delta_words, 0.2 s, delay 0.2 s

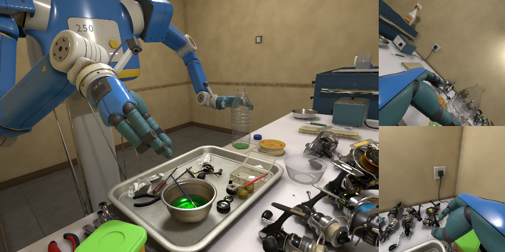R -45 119 311, 64 77 6, 10 -1 -99, 13, tips 16 27 124, 15 67 126, 7 43 74. L 175 175 839, 1 9 -100, -100 0 -1, 88, tips 15 5 124, 21 -98 126, 4 -99 125. Camera 313, -2 28 96, 100 6 0

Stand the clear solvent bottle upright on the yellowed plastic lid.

R right 0 open 1t500500500i499500500m500500500 L up 7 away 22 tipaway 0 open 1t500501500i500499500m500500500
